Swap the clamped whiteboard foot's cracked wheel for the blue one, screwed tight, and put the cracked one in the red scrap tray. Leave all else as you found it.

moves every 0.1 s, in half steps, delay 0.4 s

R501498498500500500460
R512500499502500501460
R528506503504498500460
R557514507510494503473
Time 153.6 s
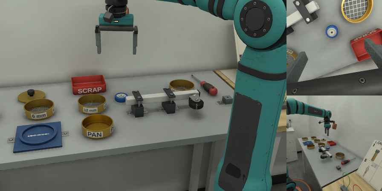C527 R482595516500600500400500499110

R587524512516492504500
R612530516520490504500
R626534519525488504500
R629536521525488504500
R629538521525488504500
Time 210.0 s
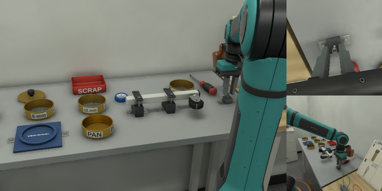C527 R585633519500600500403500475019

R422468425546500511540
R415472421546500511528
R413476416544500512500
R410482414539500512500
R414488419537500511500
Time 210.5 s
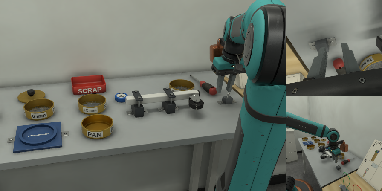C527 R575626510495598521403500475051

R426506443529498509500
R445524471521498507500
R464540504
R480544521
R490536524
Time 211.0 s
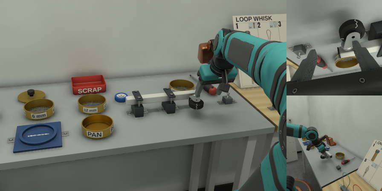C527 R556622493489587549403501476068

R495524518
R498512508
hold
hold
hold
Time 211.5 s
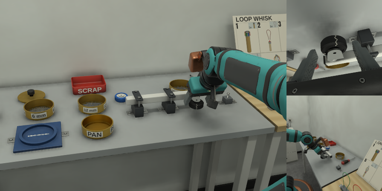C527 R550630493486583554403500475068

hold
hold
hold
R499500502
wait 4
R500500500500500500460
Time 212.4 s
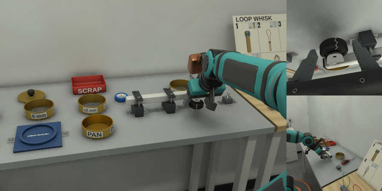C527 R550631494486583554403500475068

R500500500500500500460
R500498500500500500460
R500498500500500500460
R500498500500500500490
R500500500500500500490
R500500496500500500490
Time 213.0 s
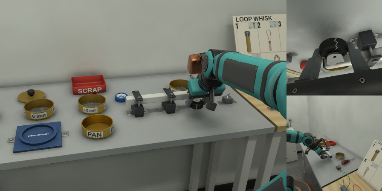C527 R550631494486583554403500475048

R502498492
R505498482
R507498474
R509496462
R511492454
R511478454
R510456460
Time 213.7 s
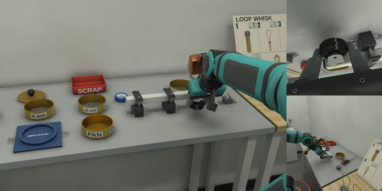C527 R550631492486583554403500475048

R493438478
R470438500
R443456527
R423476543
R409490552
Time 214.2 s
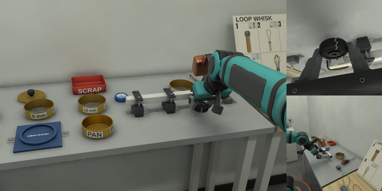C527 R552625483486583554403500475048

R397498559
R385498564
R378498569
R375498570
R375498570
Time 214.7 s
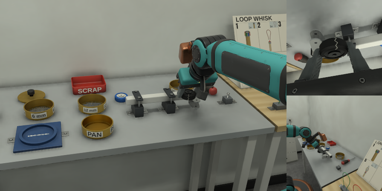C527 R537619491487583554403501475048

R375500570
R375500570
R375500570
R376502568
R376506568
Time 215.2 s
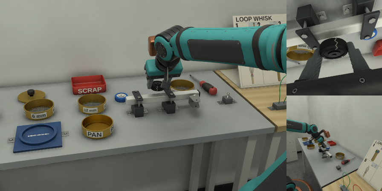C527 R511619506487583554403501475048

R379512567
R379516567
R380520566
R380522566
R382522565
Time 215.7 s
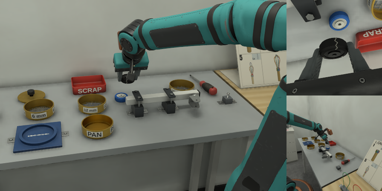C527 R485620521487583554403500475048

R388522563
R407518553
R430512538
R462504521
hold
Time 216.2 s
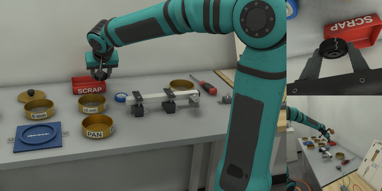C527 R460625535487583554403500475048

hold
hold
hold
hold
hold
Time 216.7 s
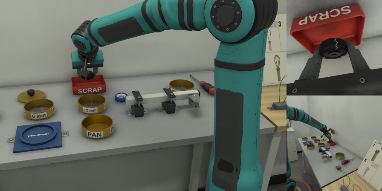C527 R450627540486583554403500475048

R504496497
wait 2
R502506496
R501518498
R501536498
R503548499
R504550497
R502544496
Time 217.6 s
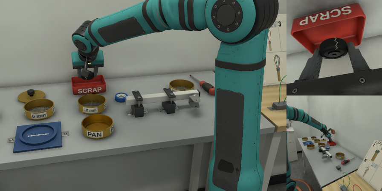C527 R450628540486583554403500475048

R502530496
R501518498
hold
R503502499500500500511
hold
